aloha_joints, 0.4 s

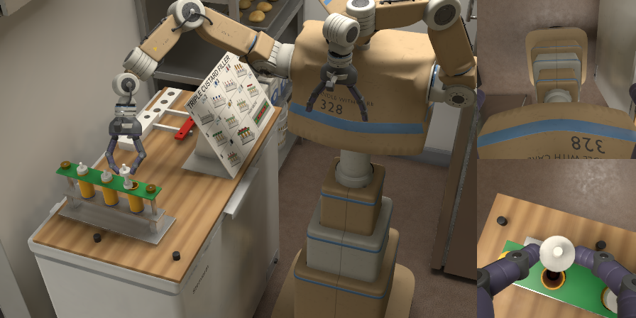R joints -24 135 -15 84 -4 35 -150, 485 -556 262, 53 13 -84, 24 -97 0, 26, tips 0 -21 146, 0 21 146. L joints 167 -14 -126 77 -28 83 -63, 285 -10 434, 0 0 -100, 0 -100 0, 126, tips 0 75 146, 0 -74 147. Torso joints 542. Base. Camera 1638 288 1390, -72 -31 -63, -36 93 -5
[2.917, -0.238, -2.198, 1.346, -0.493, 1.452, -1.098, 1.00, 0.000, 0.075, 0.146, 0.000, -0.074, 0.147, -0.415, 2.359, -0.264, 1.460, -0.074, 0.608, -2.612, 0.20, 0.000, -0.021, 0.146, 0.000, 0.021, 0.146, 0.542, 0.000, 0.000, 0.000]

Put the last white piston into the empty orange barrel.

[2.917, -0.238, -2.198, 1.346, -0.493, 1.453, -1.098, 1.00, 0.000, 0.075, 0.146, 0.000, -0.074, 0.147, -0.326, 2.336, -0.351, 1.558, -0.073, 0.554, -2.659, 0.08, 0.000, -0.008, 0.141, 0.000, 0.003, 0.139, 0.542, 0.000, 0.000, 0.000]
